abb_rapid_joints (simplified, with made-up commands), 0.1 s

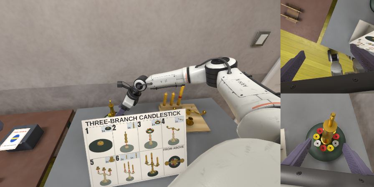R joints 87 53 -109 86 -82 36 166, 601 -248 96, 40 36 -84, 67 -74 0, 88. L joints 126 33 -105 87 -60 97 -128, 470 170 384, 0 0 -100, 0 -100 0, 128. Torso joints 375. Base. Head -38 37. Camera 139 -53 599, 63 -49 -60, -61 -79 0
T_ROB_R: MoveAbsJ [86.9,52.9,-108.7,85.6,-82.4,36.5,166.2], v10, fine, tool0;
T_ROB_R: g_MoveTo 88.0;
T_ROB_L: MoveAbsJ [126.1,32.6,-105.2,86.5,-60.4,97.1,-128.3], v10, fine, tool0;
T_ROB_L: g_MoveTo 128.0;
Set_torso [375.2];
Set_base [0.0,0.0,0.0];
Set_head [-37.9,36.9];

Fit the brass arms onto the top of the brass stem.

T_ROB_R: MoveAbsJ [91.6,61.3,-107.3,91.5,-80.4,43.3,163.2], v400, fine, tool0;
T_ROB_R: g_MoveTo 50.0;
Set_base [0.1,0.0,0.0];
Set_head [-37.7,36.9];
